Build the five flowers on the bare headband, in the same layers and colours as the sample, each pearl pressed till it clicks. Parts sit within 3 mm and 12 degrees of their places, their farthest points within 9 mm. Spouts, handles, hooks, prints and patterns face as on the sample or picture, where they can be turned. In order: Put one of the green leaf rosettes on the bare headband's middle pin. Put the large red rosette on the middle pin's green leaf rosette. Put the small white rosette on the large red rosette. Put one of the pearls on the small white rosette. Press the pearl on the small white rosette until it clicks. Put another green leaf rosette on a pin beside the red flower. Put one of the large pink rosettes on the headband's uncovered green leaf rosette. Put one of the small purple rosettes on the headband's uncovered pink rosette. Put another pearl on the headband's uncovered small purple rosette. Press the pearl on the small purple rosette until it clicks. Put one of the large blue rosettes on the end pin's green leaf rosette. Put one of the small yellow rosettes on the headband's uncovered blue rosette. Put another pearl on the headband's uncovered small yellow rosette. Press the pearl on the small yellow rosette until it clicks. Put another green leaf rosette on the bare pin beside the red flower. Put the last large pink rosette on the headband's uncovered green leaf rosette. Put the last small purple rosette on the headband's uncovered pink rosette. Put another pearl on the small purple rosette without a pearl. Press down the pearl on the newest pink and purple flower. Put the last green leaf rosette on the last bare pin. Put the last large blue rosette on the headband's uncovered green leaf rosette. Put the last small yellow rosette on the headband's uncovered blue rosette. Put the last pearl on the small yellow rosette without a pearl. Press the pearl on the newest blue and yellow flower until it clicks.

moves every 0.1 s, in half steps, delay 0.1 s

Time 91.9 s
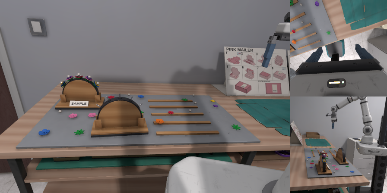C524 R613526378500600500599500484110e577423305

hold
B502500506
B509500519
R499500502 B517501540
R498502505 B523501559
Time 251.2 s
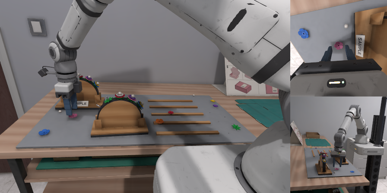C524 R430583390500600500498500600043e492469347

R501518498
R500522500
R499520502
R500514500
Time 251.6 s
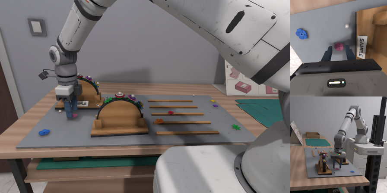C524 R430587390500600500498500600043e491471348

R501510498
R501506498
R500502500
hold
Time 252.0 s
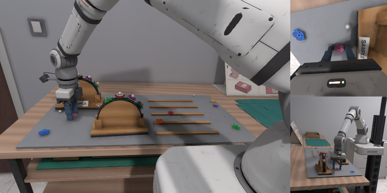C524 R430589390500600500498500600043e490472348

hold
R500500500500498500489
hold
hold
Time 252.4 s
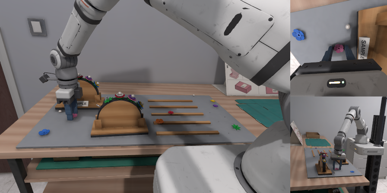C524 R430589390500600500497500600035e490472348

hold
hold
hold
R500486500
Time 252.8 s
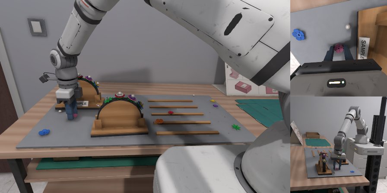C524 R430589390500600500497500600032e490472348

R503470497500500496500
R518452488500498489500
R533438480502496486500
R548428471502494481500
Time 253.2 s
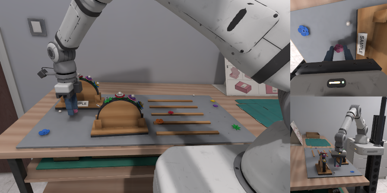C524 R433581389505600500496500600032e491469347

R559424467501494478500
R564426465502494477500
R567428462503494475500
R568430460502494472500
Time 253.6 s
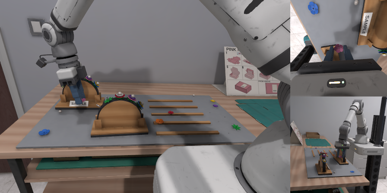C524 R446565381521598502491499600032e497456340

R568432460502494472500
R567440464503494475500
R560452468502494477500
R547472477501494478500
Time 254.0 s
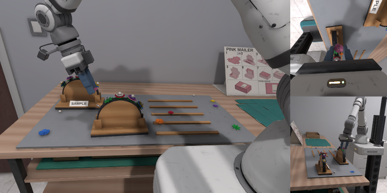C524 R460551373538592506486499599032e504446332

R533488486501496483500
R518498495500498489500
R507502499
R503504499
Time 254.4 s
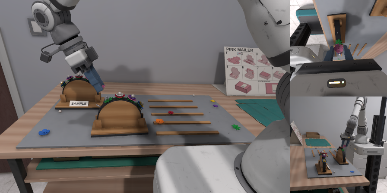C524 R466549371547588508484500599032e505444330

hold
R500500500
hold
R500502500
R504510500
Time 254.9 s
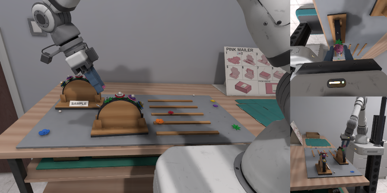C524 R466549371548588507484500599032e505444330

R510518502
R512522503
R511520500
R506514501
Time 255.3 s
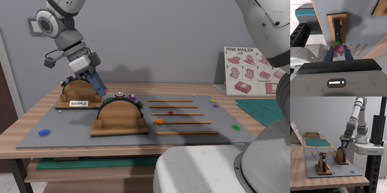C524 R468553371548588507484501599032e505444331

R504510502
R504506502
R503504499
R503502499
